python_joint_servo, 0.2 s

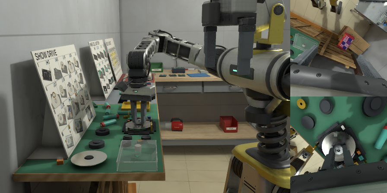R joints 118 55 -117 122 -78 79 10, 367 -216 1046, -1 0 -100, 79 -62 -1, 22. L joints 155 54 -114 110 -46 106 -126, 310 240 1284, 0 0 -100, 0 100 0, 110. Torso joints 476. Base. Camera 608 734 1348, -26 -94 -22, -96 27 -2
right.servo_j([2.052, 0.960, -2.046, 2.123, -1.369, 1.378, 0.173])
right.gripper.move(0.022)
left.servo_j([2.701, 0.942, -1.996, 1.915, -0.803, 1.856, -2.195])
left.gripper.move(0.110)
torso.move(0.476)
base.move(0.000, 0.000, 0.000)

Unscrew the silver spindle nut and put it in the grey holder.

right.servo_j([2.021, 0.975, -2.010, 2.134, -1.392, 1.392, -0.328])
right.gripper.move(0.014)
